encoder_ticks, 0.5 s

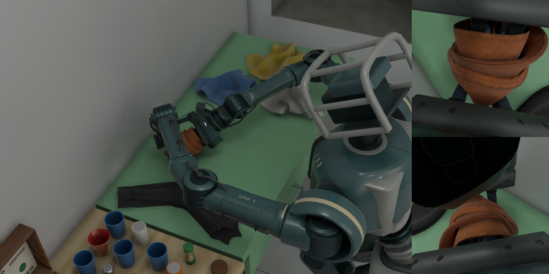R joints 78 40 -86 102 -126 32 -163, 582 -34 825, 61 61 -51, 78 -60 21, 8. L joints 93 4 -93 51 98 -75 -88, 604 -20 805, 11 -23 -97, -70 67 -24, 37. Torso joints 221. Base. Camera -221 1115 2174, 38 -62 -68, -89 -46 -8
2935,2508,1066,3203,614,2411,192,8,3103,2096,986,2629,3168,1192,1042,37,221,0,0,2048

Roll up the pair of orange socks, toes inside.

2938,2523,1070,3220,614,2417,196,12,3101,2094,987,2623,3171,1188,1039,32,221,0,0,2048
